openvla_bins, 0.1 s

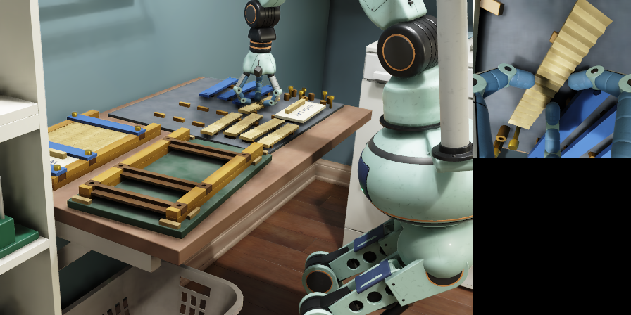R 58 -152 1775, -4 93 38, -82 -24 51, 40, tips 0 -29 133, 23 14 133, -23 14 133. Base. Camera 550, 4 -93 -38

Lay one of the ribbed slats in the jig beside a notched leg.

128 125 127 128 128 128 44 128 128 128 128 128 128 128 128 128 128 128 128
